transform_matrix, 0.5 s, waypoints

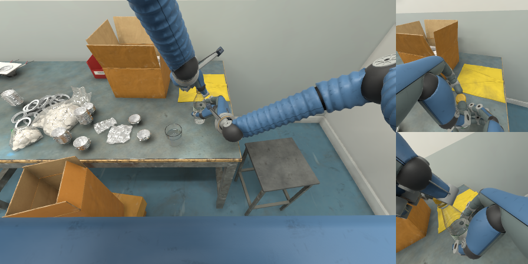R 780 -15 87, 48 68 -55, 82 -57 2, 53, tips 28 35 198, 37 113 200, 7 115 200, -22 107 193. L 781 -14 212, 26 -39 -88, -83 -55 -1, 12, tips 30 -48 176, 32 -100 179, 11 -72 102, -18 -69 90. Camera 100 -3 712, 64 0 -77, -1 -100 0
right matrix: 0.304 0.821 0.484 0.780 0.463 -0.571 0.678 -0.015 0.833 0.018 -0.553 0.087; gripper: 0.053; thumb: 0.028 0.035 0.198; index: 0.037 0.113 0.200; middle: 0.007 0.115 0.200; ring: -0.022 0.107 0.193
left matrix: 0.485 -0.835 0.261 0.781 -0.739 -0.551 -0.387 -0.014 0.467 -0.006 -0.884 0.212; gripper: 0.012; thumb: 0.030 -0.048 0.176; index: 0.032 -0.100 0.179; middle: 0.011 -0.072 0.102; ring: -0.018 -0.069 0.090

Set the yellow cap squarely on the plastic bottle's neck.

right matrix: 0.304 0.821 0.484 0.780 0.462 -0.571 0.678 -0.015 0.833 0.017 -0.553 0.087; gripper: 0.039; thumb: 0.030 0.064 0.192; index: 0.037 0.095 0.196; middle: 0.007 0.105 0.198; ring: -0.022 0.106 0.193
left matrix: 0.484 -0.835 0.261 0.781 -0.739 -0.550 -0.390 -0.013 0.469 -0.004 -0.883 0.203; gripper: 0.000; thumb: 0.031 -0.055 0.174; index: 0.033 -0.094 0.176; middle: 0.011 -0.072 0.101
